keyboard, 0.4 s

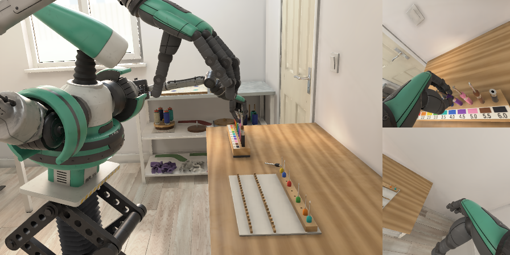R -2 88 507, 0 100 0, 97 0 -23, 96, tips 15 -12 123, 21 106 124, 4 106 125, -13 107 122, -28 104 102. L 192 391 1439, 9 100 -4, -94 8 -32, 4, tips 16 -37 124, 24 -55 126, 6 -56 125, -10 -43 56, -22 -42 51. Base. Camera 522, -1 28 96, 100 5 0

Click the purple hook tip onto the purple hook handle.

L> d1 f2 s2 i7 j2 x4
